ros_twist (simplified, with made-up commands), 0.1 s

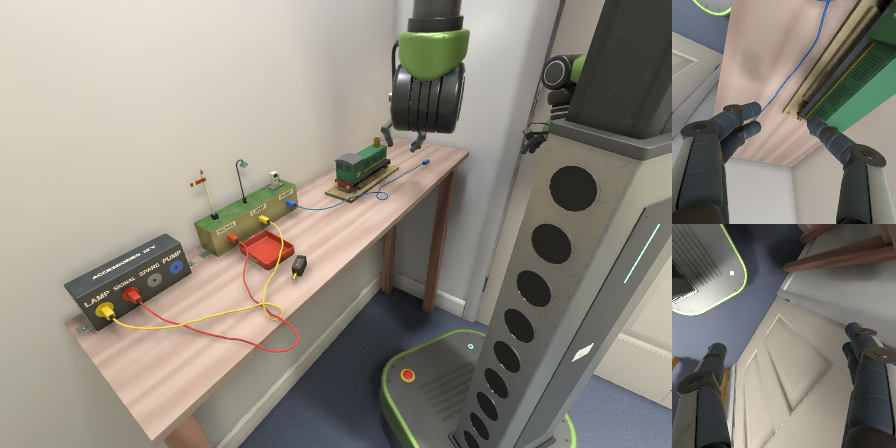R 177 -243 84, 28 -17 -94, 89 -32 32, 126, tips 0 -75 146, 12 74 147, -12 74 147. L 427 30 121, 27 -10 -96, 61 79 9, 50, tips 0 34 145, 12 -33 146, -12 -33 147. Base. Camera -360 559 464, 78 -30 -55, -39 -92 -5

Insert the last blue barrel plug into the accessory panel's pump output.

right_twist: {linear: {x: 0.000, y: 0.000, z: 0.000}, angular: {x: 0.00, y: 0.00, z: 0.00}}
right_gripper: {position: 0.126}
right_thumb: {thumb_x: 0.000, thumb_y: 0.000, thumb_z: 0.000}
right_index: {index_x: 0.000, index_y: 0.000, index_z: 0.000}
right_middle: {middle_x: 0.000, middle_y: 0.000, middle_z: 0.000}
left_twist: {linear: {x: 0.098, y: -0.203, z: -0.095}, angular: {x: 0.16, y: 0.10, z: -0.70}}
left_gripper: {position: 0.051}
left_thumb: {thumb_x: 0.000, thumb_y: 0.000, thumb_z: 0.000}
left_index: {index_x: 0.000, index_y: 0.000, index_z: 0.000}
left_middle: {middle_x: 0.000, middle_y: 0.000, middle_z: 0.000}
cmd_vel: {linear: {x: 0.000, y: 0.000}, angular: {z: 0.00}}
